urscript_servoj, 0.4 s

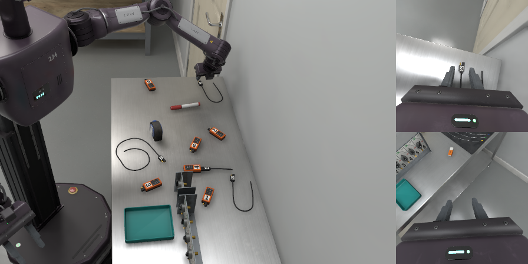R joints 71 107 -67 134 -61 -12 -58, 428 -400 220, 57 -5 -82, -9 -100 0, 48. L joints 100 62 -142 53 -77 6 40, 355 685 55, -37 34 -87, 68 74 0, 34. Torso joints 771. Base. Camera 947 -663 1182, -28 65 -71, 87 48 10
servoj([1.2471, 1.8597, -1.1625, 2.3316, -1.0603, -0.2035, -1.0069]) # right
rq_move(144) # right
servoj([1.7374, 1.0745, -2.4701, 0.9328, -1.3374, 0.1007, 0.6938]) # left
rq_move(175) # left
set_torso([0.771])
set_base([0.000, 0.000, 0.0000])

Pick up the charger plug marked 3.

servoj([1.2470, 1.8588, -1.1613, 2.3319, -1.0617, -0.2037, -1.0058]) # right
servoj([1.6961, 1.0653, -2.4627, 0.8996, -1.3204, 0.1227, 0.6987]) # left
